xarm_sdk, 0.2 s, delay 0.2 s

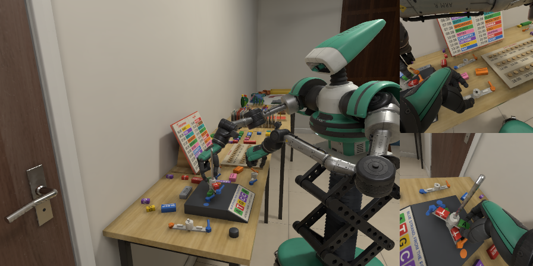R 646 51 88, -1 20 -98, 99 12 1, 5, tips 16 33 124, 16 61 125, 7 45 63, -10 43 56, -22 42 51. L 411 -39 82, -22 -37 -90, -85 53 -1, 18, tips 15 -24 124, 15 -70 126, 6 -43 74, -10 -40 66, -22 -39 59. Base. Camera 854 969 519, -18 -95 -25, -98 20 -4
right.set_servo_cartesian([646.2, 50.9, 87.8, 179.4, -11.5, 97.2])
right.set_gripper_position(46)
right.move_thumb(15.9, 32.7, 124.1)
right.move_index(15.6, 61.0, 125.0)
right.move_middle(6.7, 44.8, 63.1)
right.move_ring(-9.9, 43.1, 55.7)
right.move_little(-21.9, 42.1, 50.9)
left.set_servo_cartesian([411.4, -39.3, 82.1, -179.3, -25.8, -122.4])
left.set_gripper_position(156)
left.move_thumb(15.3, -23.9, 124.3)
left.move_index(15.0, -69.7, 125.5)
left.move_middle(6.4, -43.4, 74.4)
left.move_ring(-9.8, -40.4, 65.7)
left.move_little(-21.6, -39.3, 59.1)
base.move(0.0, 0.0, 0.0)

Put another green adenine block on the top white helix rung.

right.set_servo_cartesian([646.5, 50.7, 88.2, 179.4, -11.5, 97.2])
right.set_gripper_position(76)
right.move_thumb(15.7, 29.8, 124.3)
right.move_index(15.4, 63.7, 125.2)
right.move_ring(-10.0, 43.4, 55.4)
right.move_little(-21.5, 42.1, 51.0)
left.set_servo_cartesian([406.8, -68.4, 32.0, -179.5, -25.9, -123.2])
left.set_gripper_position(218)
left.move_thumb(15.3, -19.2, 124.3)
left.move_index(14.9, -74.5, 125.5)
left.move_middle(6.4, -43.8, 74.1)
left.move_ring(-9.8, -40.4, 65.8)
left.move_little(-21.4, -38.9, 58.6)
